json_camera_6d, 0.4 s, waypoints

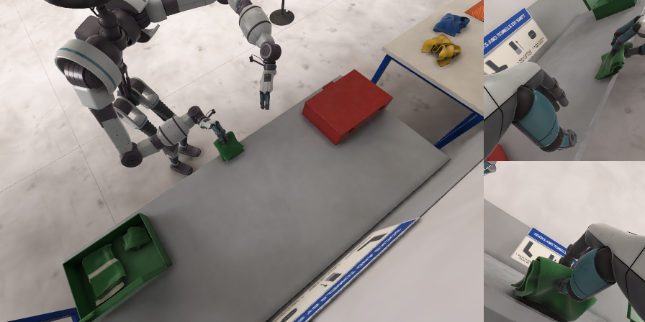R -98 -118 1276, 59 81 6, 22 -9 -97, 3, tips 21 46 153, 33 70 155, 5 69 156. L 125 -324 1264, 6 57 82, 9 -82 57, 48, tips 21 -24 154, 30 -92 155, 6 -93 155. Base. Camera 1988, -7 -42 -90
{"right": {"position": [-0.098, -0.118, 1.276], "rotation": [0.781, -0.582, 0.227, 0.219, -0.085, -0.972], "gripper": 0.003, "thumb": [0.021, 0.046, 0.153], "index": [0.033, 0.070, 0.155], "middle": [0.005, 0.069, 0.156]}, "left": {"position": [0.125, -0.324, 1.264], "rotation": [-0.994, -0.038, 0.101, 0.089, -0.818, 0.569], "gripper": 0.048, "thumb": [0.021, -0.024, 0.154], "index": [0.030, -0.092, 0.155], "middle": [0.006, -0.093, 0.155]}, "base": [0.000, 0.000, 0.000]}

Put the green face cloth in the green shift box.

{"right": {"position": [-0.085, -0.150, 1.201], "rotation": [0.556, -0.764, 0.327, 0.543, 0.036, -0.839], "gripper": 0.000, "thumb": [0.025, 0.079, 0.139], "index": [0.029, 0.049, 0.146], "middle": [0.006, 0.055, 0.149]}, "left": {"position": [0.125, -0.324, 1.264], "rotation": [-0.994, -0.038, 0.101, 0.089, -0.818, 0.568], "gripper": 0.049, "thumb": [0.021, -0.023, 0.154], "index": [0.030, -0.093, 0.155], "middle": [0.006, -0.093, 0.155]}, "base": [0.000, 0.000, 0.000]}
